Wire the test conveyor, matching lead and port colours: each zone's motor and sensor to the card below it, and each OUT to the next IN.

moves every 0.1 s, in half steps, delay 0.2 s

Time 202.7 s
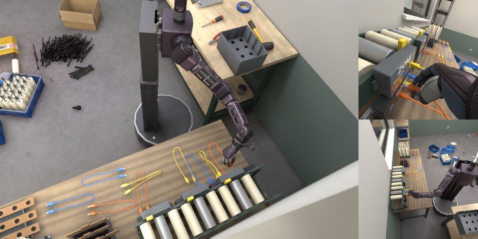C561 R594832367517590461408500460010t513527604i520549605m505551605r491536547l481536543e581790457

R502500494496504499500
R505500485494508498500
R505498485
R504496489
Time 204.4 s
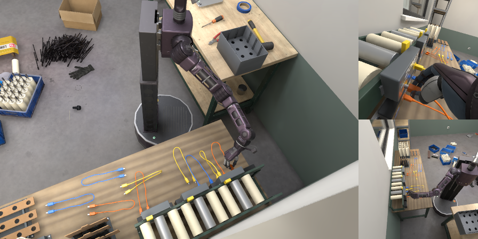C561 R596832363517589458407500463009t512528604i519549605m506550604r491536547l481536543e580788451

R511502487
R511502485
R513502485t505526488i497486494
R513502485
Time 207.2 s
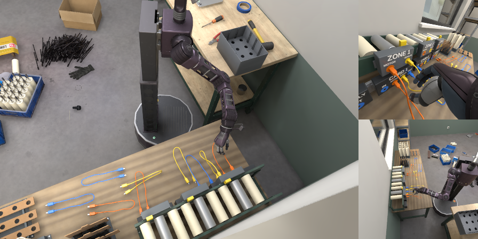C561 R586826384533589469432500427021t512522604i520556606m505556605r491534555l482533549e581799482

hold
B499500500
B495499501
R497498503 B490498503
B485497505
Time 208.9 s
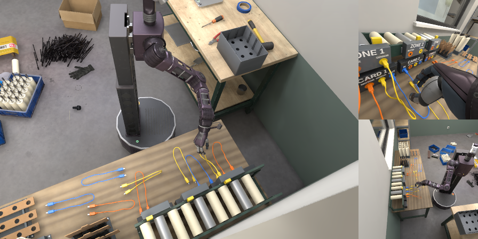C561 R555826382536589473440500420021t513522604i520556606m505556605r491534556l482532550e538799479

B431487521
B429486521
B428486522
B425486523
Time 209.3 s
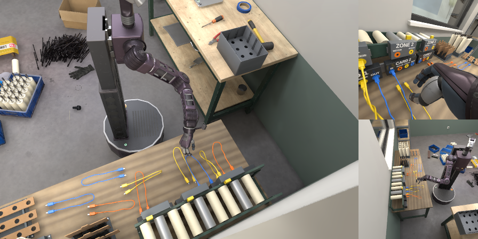C561 R538826380537589475444500417021t513522604i520556606m505556605r491534556l482532550e519799476

B424486523
B422485523
B422485523
B423485523
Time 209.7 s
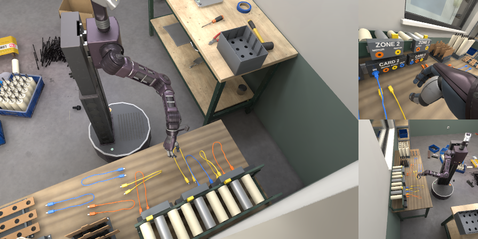C561 R517826376539589477449500414021t513522604i520556606m505556605r491534556l482532550e492799471

B423485523
B424485523
B424485523
B426486522
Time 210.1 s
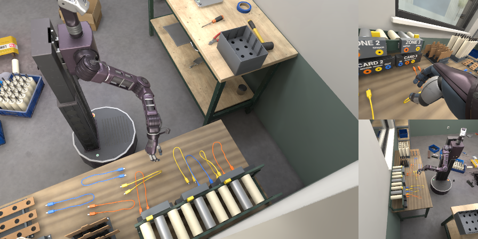C561 R492826369541589480456500410021t513522604i520556606m505556605r491534556l482532550e456799461

B427486522
B429487522
B431487521
B434487520
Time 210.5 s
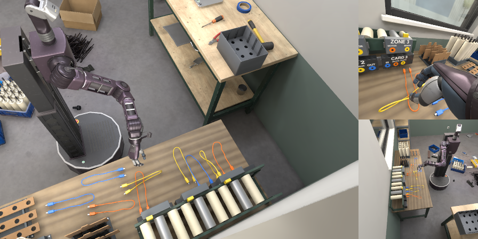C561 R474826363542589482461500408021t513522604i520556606m505556605r491534556l482532550e437799454

B437488519
B440489518
B444490517
B447490516
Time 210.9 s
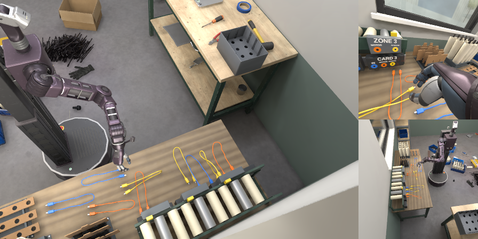C561 R456826356543589485467500406021t513522604i520556606m505556605r491534556l482532550e413799444

B451491515
B455492513
B460493511
B465493510
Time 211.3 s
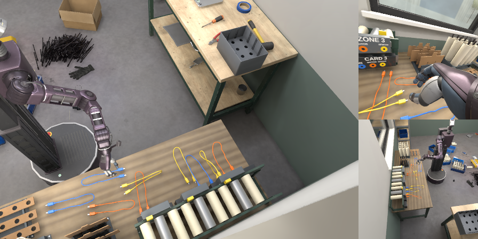C561 R442826349543589487471500404021t513522604i520556606m505556605r491534556l482532550e395799436

B470494509
B475495508
B479497506
B485498505
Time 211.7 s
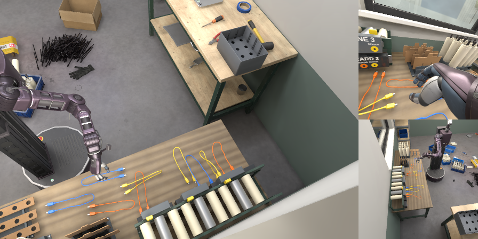C561 R432826344544589488474500403021t513522604i520556606m505556605r491534556l482532550e383799429

B490498503
hold
hold
hold
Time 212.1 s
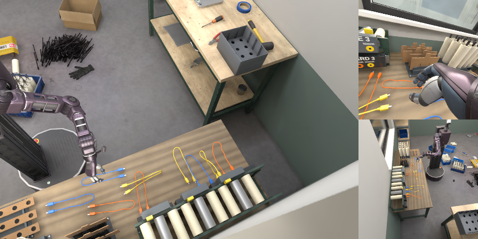C561 R428826342544589489475500403021t513522604i520556606m505556605r491534556l482532550e377799426

hold
hold
hold
hold
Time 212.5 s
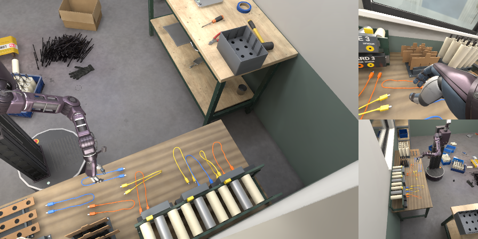C561 R428826342544589489475500403021t513522604i520556606m505556605r491534556l482532550e377799426

hold
R514498509500498500500e498506493
R530500516500496500500e495514484
R543512524500490500500e489524475
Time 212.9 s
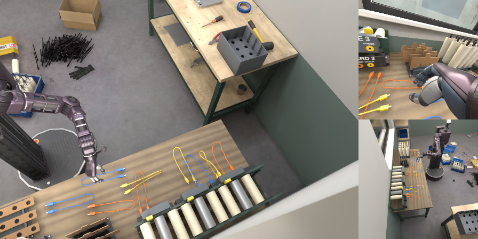C561 R428826342544589489475500403021t513522604i520556606m505556605r491534556l482532550e377799426

R544524527500484500500e484526478
R525540525500476500500e473536481
R501554521500470500500e452552474
R484564518499466502500e432566463
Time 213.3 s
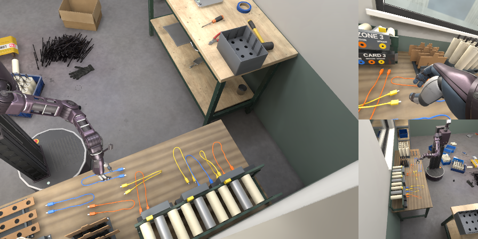C561 R437831347544589494486500401021t513522604i520556606m505556605r491534556l482532550e374805422

R479564514499466502500e429562460
R477564512502466501500e429556454
R479564512502468501500e434546457
R489562513500474500500e452530467
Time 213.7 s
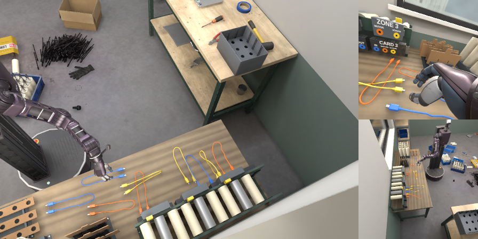C561 R435843350543590502507499400021t513522604i520556606m505556605r491534556l482532550e363815416

R503556511500482500500
R513542511500490500500
R516530507
R511516506
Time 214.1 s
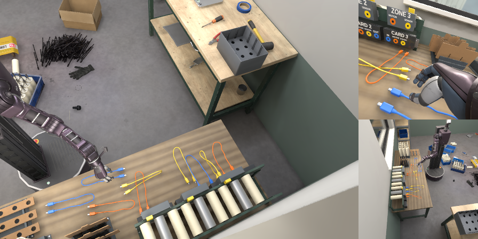C561 R434855353542590510523500403021t513522604i520556606m505556605r491534556l482532550e353822410

hold
hold
hold
hold
R510506503500498500500
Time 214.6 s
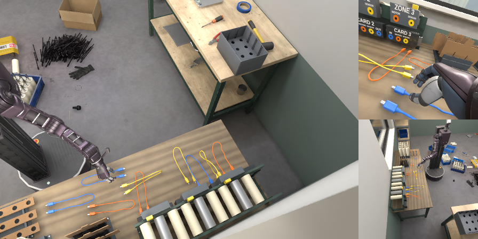C561 R436858354542590510524500403021t513522604i520556606m505556605r491534556l482532550e354821409

R521514507
R532522511500496500500
R538526512499496502500
R530528512
R518528508500498500500
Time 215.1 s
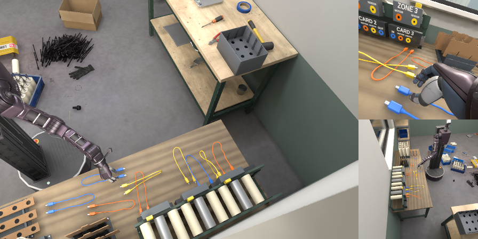C561 R441862355541590511526500403021t513522604i520556606m505556605r491534556l482532550e358820407

R507524504
R502518501
hold
hold
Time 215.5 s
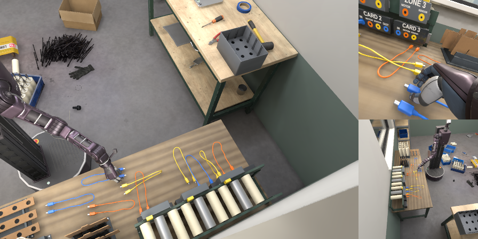C561 R444867356541591512527500404021t513522604i520556606m505556605r491534556l482532550e360819405

hold
Rt500505500i500493499m500496500
hold
Rm500496500
Ri500497500m500496500
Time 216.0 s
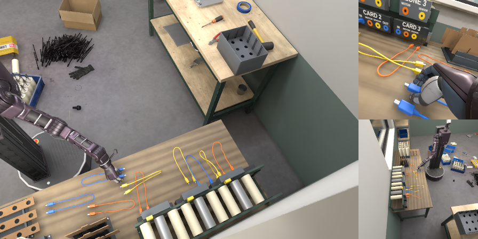C561 R444868356541591512527500404017t513524604i520553605m505554605r491534556l482532550e360819405

Rt500499500i500501500m500496500
Rm500498500
Rt501509498i499496499m500498499r500500499
Rt502518495i498492498m499495498r500500497l501501498
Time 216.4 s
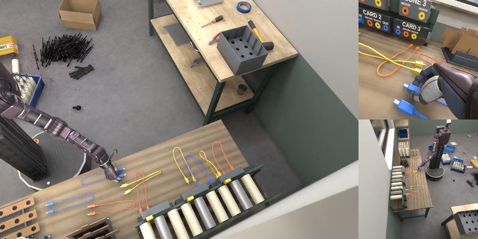C561 R444868356541591512527500404013t513525605i520551605m505551605r491534556l482532550e360819405

R499500502t502522492i498489497m499492496
Ri498490496m499491496
R499492502t501517494r500500498l500500498
R499478502t502518493i498489496r500500498
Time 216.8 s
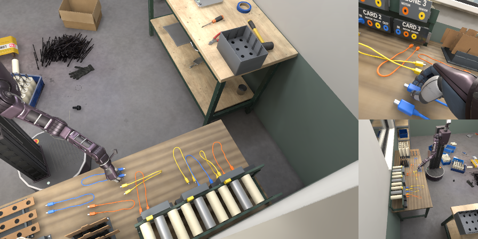C561 R444868356541591512527500404010t513528604i520550606m505551605r491534553l482533548e360819405

R499458504500506500500t502517494i499490497r500500498l500500498
R496442505500514500500t501514495i499491497m500493497r500500498l500501498e512488533
R494430511500526500500r500500498
R493424516500538500500t501515495r500501498l500501498
